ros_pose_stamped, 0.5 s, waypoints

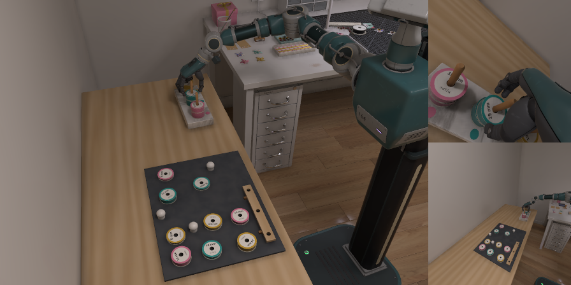R 472 -608 94, 1 1 -100, 100 -7 1, 54, tips 15 11 124, 24 80 125, 6 81 126, -10 43 56, -22 42 51. Base. Camera 825 700 948, -25 -72 -64, -94 34 -3
pose: {position: {x: 0.4723, y: -0.6081, z: 0.0944}, orientation: {x: 0.732, y: 0.681, z: 0.005, w: 0.000}}
gripper: {position: 0.0544}
thumb: {thumb_x: 0.0150, thumb_y: 0.0113, thumb_z: 0.1244}
index: {index_x: 0.0242, index_y: 0.0804, index_z: 0.1255}
middle: {middle_x: 0.0063, middle_y: 0.0810, middle_z: 0.1255}
ring: {ring_x: -0.0101, ring_y: 0.0427, ring_z: 0.0559}
little: {little_x: -0.0219, little_y: 0.0420, little_z: 0.0512}
base: {forward: 0.0000, left: 0.0000, turn_left: 0.000}

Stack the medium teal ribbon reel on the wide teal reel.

pose: {position: {x: 0.4997, y: -0.5545, z: 0.1636}, orientation: {x: 0.732, y: 0.681, z: 0.004, w: 0.000}}
gripper: {position: 0.0628}
thumb: {thumb_x: 0.0150, thumb_y: 0.0081, thumb_z: 0.1244}
index: {index_x: 0.0242, index_y: 0.0853, index_z: 0.1255}
middle: {middle_x: 0.0063, middle_y: 0.0861, middle_z: 0.1256}
ring: {ring_x: -0.0100, ring_y: 0.0410, ring_z: 0.0627}
little: {little_x: -0.0217, little_y: 0.0394, little_z: 0.0568}
base: {forward: 0.0000, left: -0.0002, turn_left: 0.000}
